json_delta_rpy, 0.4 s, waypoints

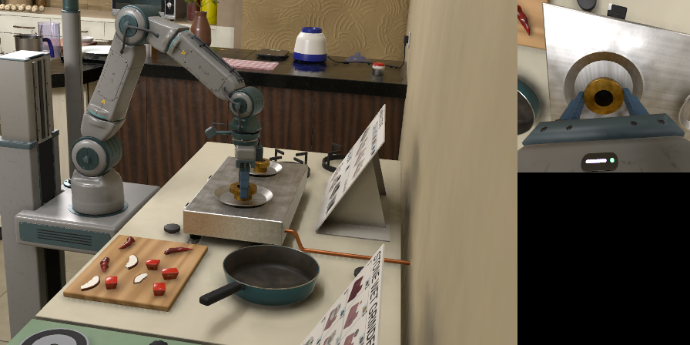R 498 -78 116, 0 0 -100, -28 96 0, 70. Base. Camera 862 -1668 719, -19 93 -32, 98 22 4

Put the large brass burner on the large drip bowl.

{"arm": {"position": {"x": 0.1, "y": 0.1, "z": -2.8}, "grip": 0.75}}
